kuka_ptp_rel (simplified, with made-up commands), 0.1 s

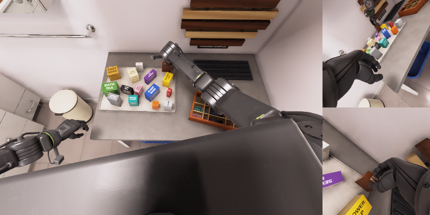R joints 40 10 -39 55 3 -59 51, 653 -157 97, 0 0 -100, 95 -30 0, 16, tips 13 24 104, 20 53 105, 5 52 105, -8 34 51, -18 34 46. L joints 4 88 -58 125 2 -12 57, 323 284 140, 8 -6 -99, -78 61 -10, 12, tips 13 -26 105, 20 -52 105, 6 -51 105, -9 -34 56, -18 -33 50. Torso joints 881. Base. Head -12 66. Camera 112 -10 728, 40 -8 -91, -20 -98 0

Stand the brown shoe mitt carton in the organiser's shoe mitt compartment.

R: PTP_REL {A1 -1.44, A2 3.04, A3 0.46, A4 6.18, A5 2.55, A6 -1.78, A7 -2.55}
R: GRIP(1.6)
L: PTP_REL {A1 -0.02, A2 0.01, A3 0.01, A4 0.04, A5 -0.08, A6 -0.03, A7 0.07}
L: GRIP(12.1)
